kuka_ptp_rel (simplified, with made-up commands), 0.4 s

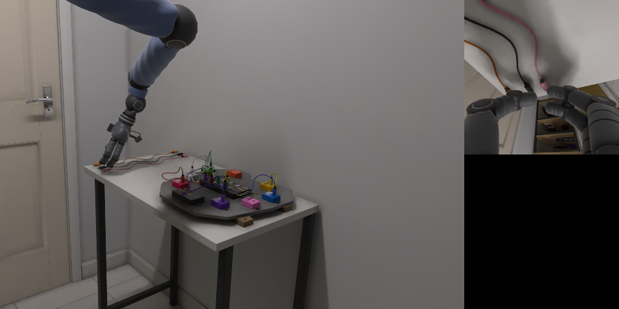R joints 75 25 -106 78 -61 17 -80, 724 -41 851, -32 32 -89, -72 -69 1, 14, tips 0 -19 159, 15 17 160, -15 18 160. Torso joints 913. Base. Camera -452 -1096 1335, 88 39 -27, 42 -91 6

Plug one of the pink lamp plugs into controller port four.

PTP_REL {A1 -0.94, A2 -0.31, A3 -0.20, A4 -1.25, A5 0.72, A6 -0.08, A7 -0.45}
GRIP(13.8)
